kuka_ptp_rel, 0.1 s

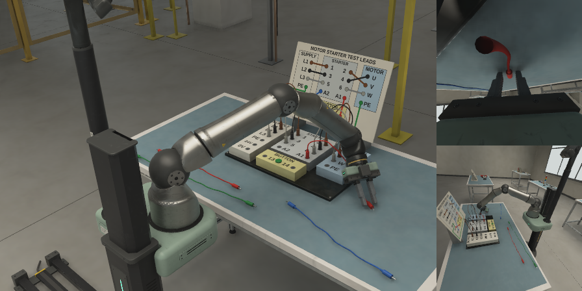R joints 21 66 6 68 -53 71 -46, 573 -334 857, -37 -60 -71, 84 -54 1, 26. Torso joints 565. Base. Camera -710 -1002 1888, 60 63 -49, 70 -71 -7

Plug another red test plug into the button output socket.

GRIP(0.0)
